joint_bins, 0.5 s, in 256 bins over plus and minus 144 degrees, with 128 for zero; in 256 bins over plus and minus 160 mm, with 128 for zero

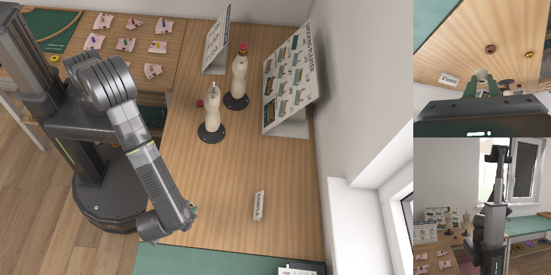R joints 51 60 65 37 75 -128, 460 -374 106, 32 54 -78, -87 50 0, 24. Torso joints 502. Base. Camera 541 -737 1096, -5 54 -84, 99 11 1

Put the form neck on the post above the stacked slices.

119 115 139 128 128 131 32 128 128 128 128
